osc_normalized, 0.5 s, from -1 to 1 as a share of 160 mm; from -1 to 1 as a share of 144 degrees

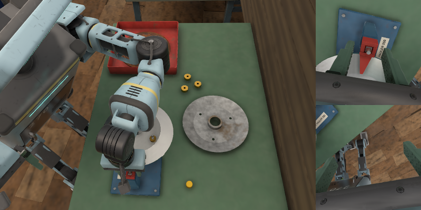R 355 -247 355, 0 0 -100, 0 -100 0, 110. L 480 -58 147, 0 0 -100, -90 -43 0, 46. Base. Camera 712 -210 882, -31 45 -84, 87 49 -6

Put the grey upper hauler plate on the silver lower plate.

[0.000, 0.000, 0.000, 0.000, 0.000, 0.000, -1.00, 0.257, 0.612, 0.173, 0.000, -0.001, 0.073, -0.35, 0.000, 0.000, 0.000]
